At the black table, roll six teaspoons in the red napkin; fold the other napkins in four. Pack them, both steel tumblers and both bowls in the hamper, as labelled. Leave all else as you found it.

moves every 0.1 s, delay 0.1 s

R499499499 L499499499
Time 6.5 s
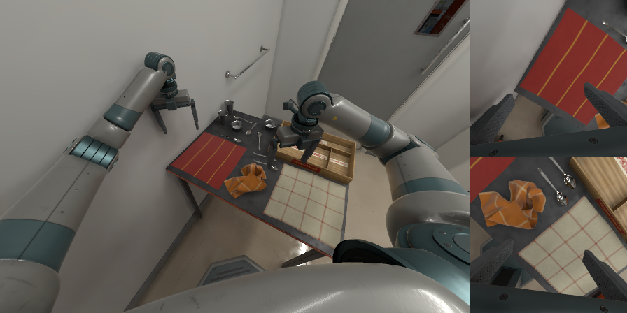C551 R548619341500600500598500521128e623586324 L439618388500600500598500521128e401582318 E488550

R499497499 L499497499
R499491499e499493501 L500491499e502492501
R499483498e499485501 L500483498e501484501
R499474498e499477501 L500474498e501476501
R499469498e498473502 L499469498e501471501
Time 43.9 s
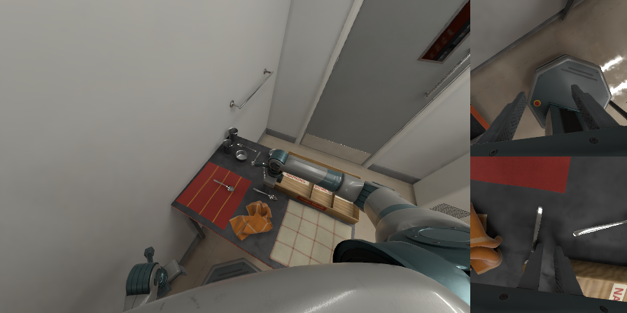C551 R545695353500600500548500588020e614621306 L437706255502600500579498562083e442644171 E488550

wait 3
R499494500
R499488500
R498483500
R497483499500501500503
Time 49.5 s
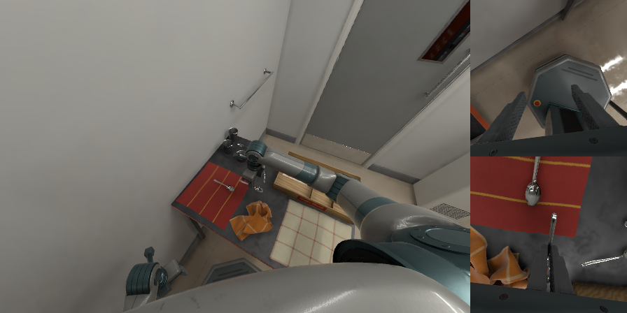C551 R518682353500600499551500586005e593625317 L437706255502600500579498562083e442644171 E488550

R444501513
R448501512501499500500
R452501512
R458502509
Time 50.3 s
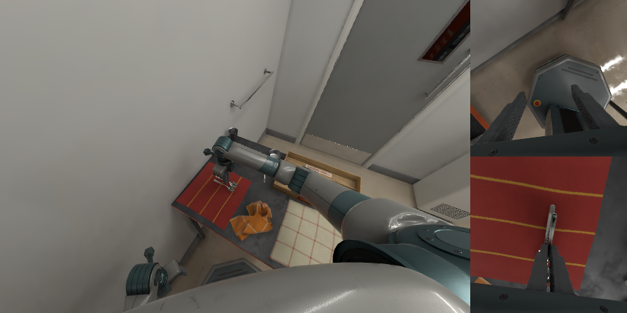C551 R486684361500600500549500587005e563625325 L437706255502600500579498562083e442644171 E488550

R495518500
R498517499
R500513499
R501508499
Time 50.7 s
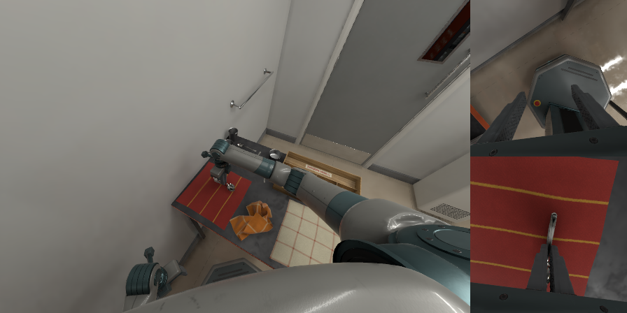C551 R484690362500600500549500587005e560627324 L437706255502600500579498562083e442644171 E488550

hold
hold
hold
hold
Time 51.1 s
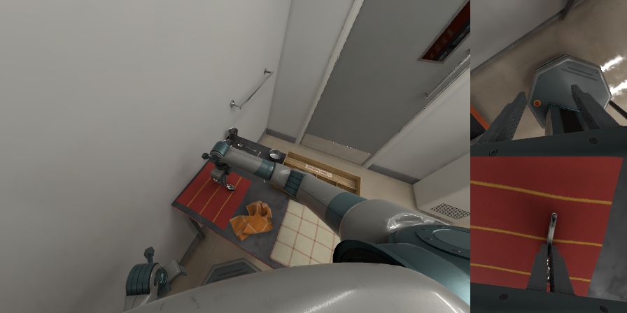C551 R484692362500600500549500587005e560627324 L437706255502600500579498562083e442644171 E488550

R500499499
R499499498500500500510
R499499498500500500503
hold
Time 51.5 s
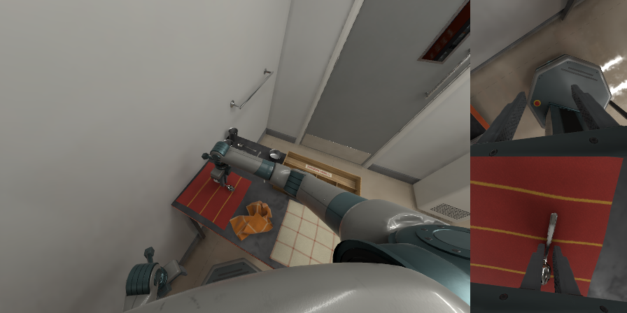C551 R484692362500600500549500587015e560627324 L437706255502600500579498562083e442644171 E488550

hold
R501499499500500500507
hold
hold
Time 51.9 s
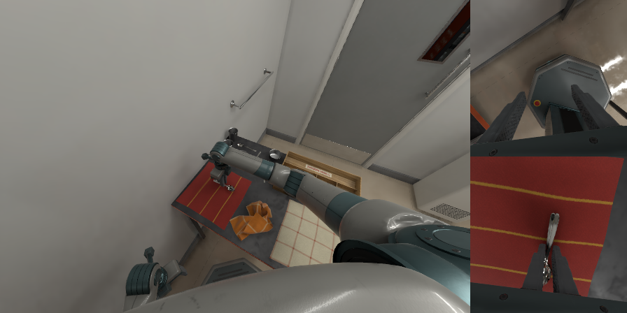C551 R483692361500600500549500587014e559627324 L437706255502600500579498562083e442644171 E488550

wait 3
R500498499
R500492499
R500486500
R502478501
R504474501500501500500
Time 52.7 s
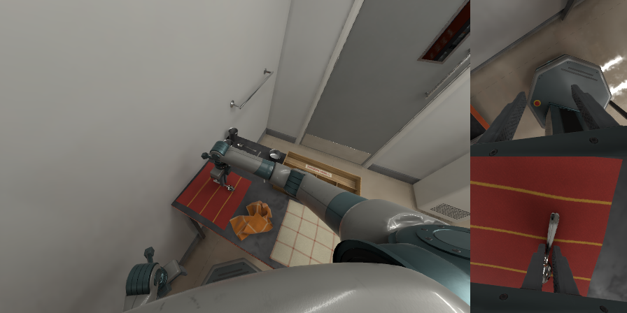C551 R483690361500600500549500587014e560627324 L437706255502600500579498562083e442644171 E488550

R507475502500503500500
R511480504500506500503
R519488506500510500500
R526494509500514499500e519497501
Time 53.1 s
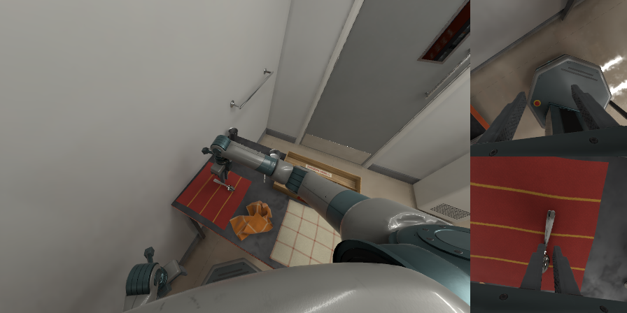C551 R485682362500600500551500586017e562625326 L437706255502600500579498562083e442644171 E488550

R533498511500517499500e524499498
R537498513500520500500
R540498513500521500500
R541499513500522500504
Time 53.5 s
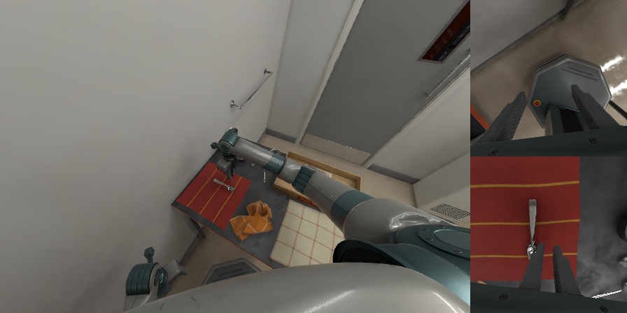C551 R495681366500600500566500575017e569625325 L437706255502600500579498562083e442644171 E488550

R541499513500522500500
R541499514500522500500
R541498514500522500500
R541499514500522499503
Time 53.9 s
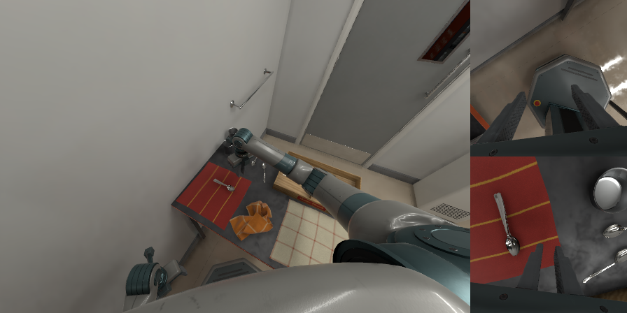C551 R509681371500600500583500556021e578625323 L437706255502600500579498562083e442644171 E488550

R540498514500521499500
R541499513500521499500
R540498513500521500500
R539499513501521500503
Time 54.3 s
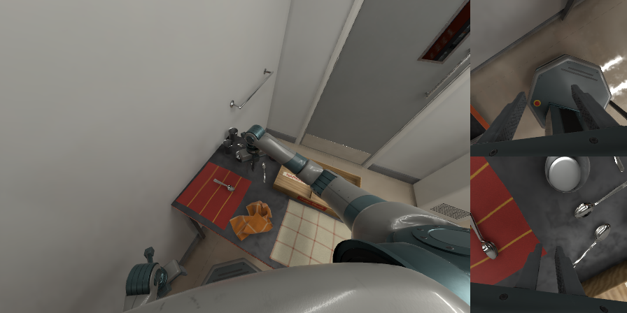C551 R522681376500600499594500533024e585625320 L437706255502600500579498562083e442644171 E488550

R536498512501520500500
R534499511500518499500
R529500509500516500500
R524503508500513500500
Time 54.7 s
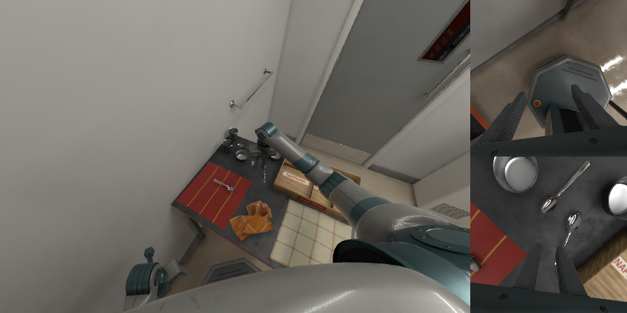C551 R535681380500600500599500510027e591625318 L437706255502600500579498562083e442644171 E488550

R518509506500510500500
R512515504500507499500
R506522501
R501526499
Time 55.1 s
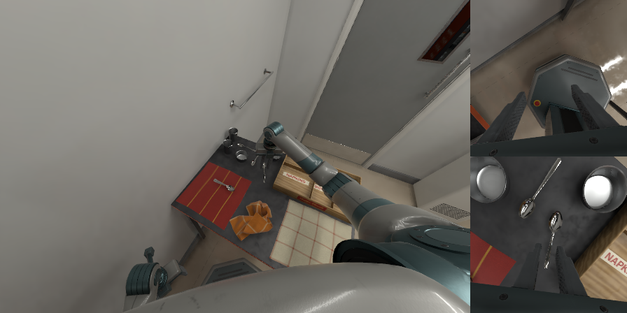C551 R542683383500600499600500497027e594625317 L437706255502600500579498562083e442644171 E488550

R500525499501500500500
R500522499
R500517499
R500513499
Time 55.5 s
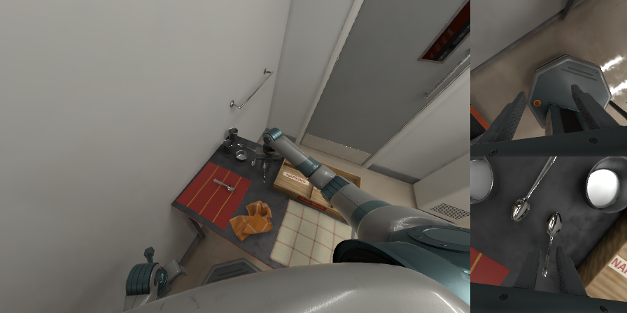C551 R543692383500600500600500496027e593627315 L437706255502600500579498562083e442644171 E488550

hold
hold
hold
hold
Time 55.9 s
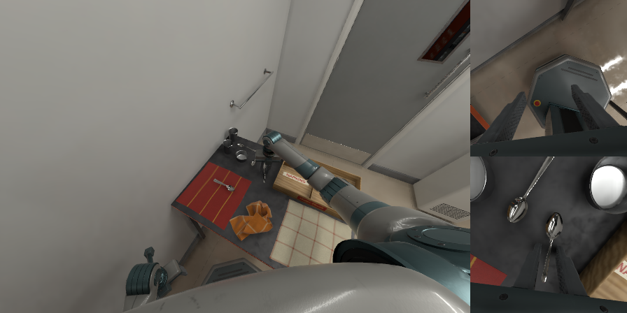C551 R543695383500600500600500496027e592628314 L437706255502600500579498562083e442644171 E488550

R500499499500500500487
hold
hold
R499499499
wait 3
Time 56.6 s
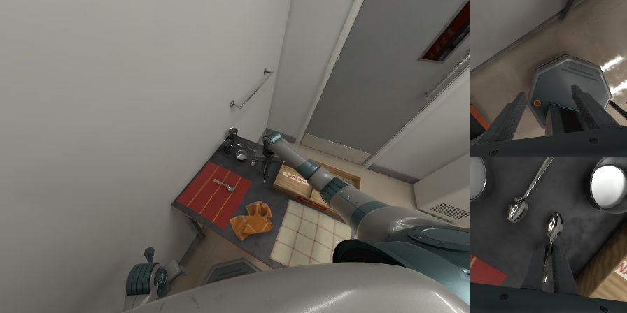C551 R542695383500600500600500496014e592628314 L437706255502600500579498562083e442644171 E488550

hold
R500499499500500500486
hold
hold
hold
